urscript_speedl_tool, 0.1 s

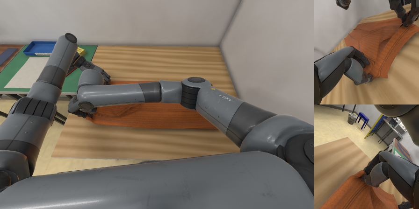R -329 520 245, -1 100 -1, -99 -1 -15, 0, tips 16 31 123, 23 47 124, 6 48 125, -13 47 121. L -319 546 451, 8 100 -3, -96 9 28, 31, tips 17 -22 123, 26 -69 125, 6 -71 124, -15 -71 121. Base. Camera 565, 0 86 50, 100 0 0

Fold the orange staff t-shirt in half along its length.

speedl(in_tool([0.000, 0.000, 0.000, 0.00, 0.00, 0.00]), a=5) # right
rq_move(255) # right
set_thumb([0.000, 0.000, 0.000]) # right
set_index([0.000, 0.000, 0.000]) # right
set_middle([0.000, 0.000, 0.000]) # right
set_ring([0.000, 0.000, 0.000]) # right
speedl(in_tool([0.000, 0.000, 0.000, 0.00, 0.00, 0.00]), a=5) # left
rq_move(192) # left
set_thumb([0.000, 0.000, 0.000]) # left
set_index([0.006, 0.009, 0.003]) # left
set_middle([0.000, 0.024, 0.001]) # left
set_ring([0.003, 0.028, 0.000]) # left
set_base([0.000, 0.000, 0.00])
